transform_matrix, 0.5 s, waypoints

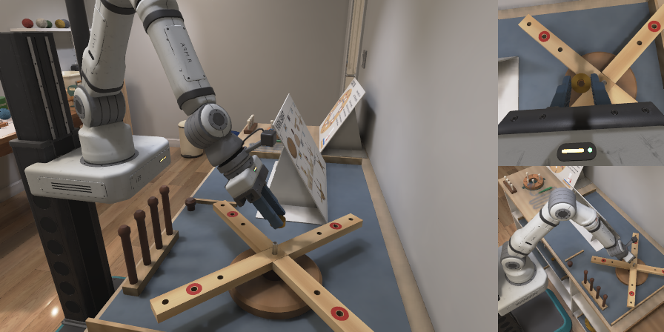R 601 -246 138, 60 0 -80, 0 -100 0, 31. Base. Camera 663 -793 480, -20 90 -39, 98 21 -1
matrix: 0.797 0.000 0.603 0.601 -0.002 -1.000 0.003 -0.246 0.603 -0.004 -0.797 0.138; gripper: 0.031
base: 0.000 0.000 0.000

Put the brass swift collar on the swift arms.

matrix: 0.797 0.000 0.604 0.602 -0.003 -1.000 0.004 -0.287 0.604 -0.005 -0.797 0.127; gripper: 0.019
